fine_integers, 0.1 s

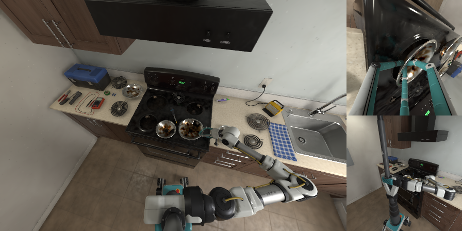R 505 -254 19, 36 55 -75, 42 62 66, 0, tips 0 -7 199, 4 4 199, -4 4 199. Base. Head -1 56. Camera 74 -13 958, 56 -1 -83, -2 -100 -1
50545,-25433,1946,8111,26473,9922,0,0,-665,19887,403,424,19907,-396,429,19863,0,0,0,-202,9778

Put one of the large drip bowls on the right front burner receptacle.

50555,-25471,1719,8119,26490,9928,0,0,-1165,19787,803,424,19707,-796,429,19763,-5,-2,0,-218,9777
